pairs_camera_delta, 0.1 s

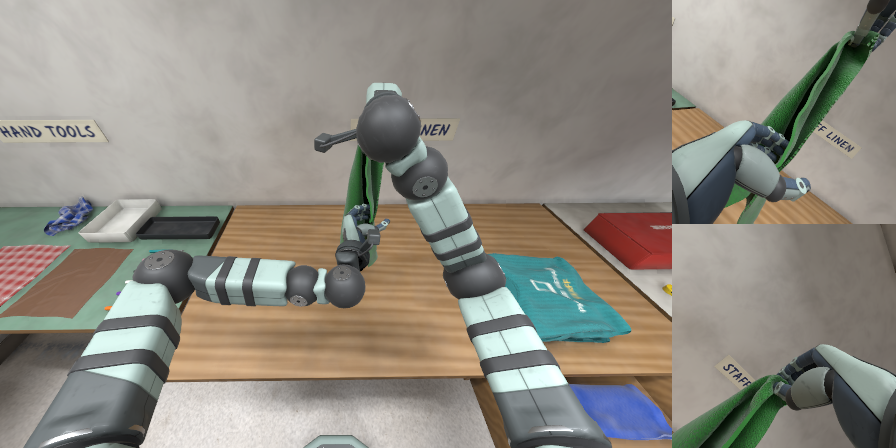R 73 -194 439, 10 5 99, 10 -99 4, 0, tips 12 39 102, 15 51 106, 2 48 105, -11 43 102. L 92 -19 523, 78 -35 52, 62 53 -58, 45, tips 13 -12 105, 18 -69 105, 3 -69 105, -11 -68 102. Base. Head 0 42. Camera 1533, 0 -74 -67

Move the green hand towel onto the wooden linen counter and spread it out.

R: position x=+0 y=+0 z=+0 rotation rx=+0.0 ry=+0.1 rz=+0.0 thumb thumb_x=+4 thumb_y=+20 thumb_z=-12 index index_x=+1 index_y=-19 index_z=-8 middle middle_x=+1 middle_y=-8 middle_z=-4 ring ring_x=+0 ring_y=+0 ring_z=+0 | L: position x=+1 y=+1 z=+2 rotation rx=-0.6 ry=-3.3 rz=-2.3 grip=-5 thumb thumb_x=+0 thumb_y=-4 thumb_z=+0 index index_x=+0 index_y=+3 index_z=+0 middle middle_x=+0 middle_y=+3 middle_z=+0 ring ring_x=+0 ring_y=+4 ring_z=+0 | base forward=+0 left=+0 turn_left=+0.0
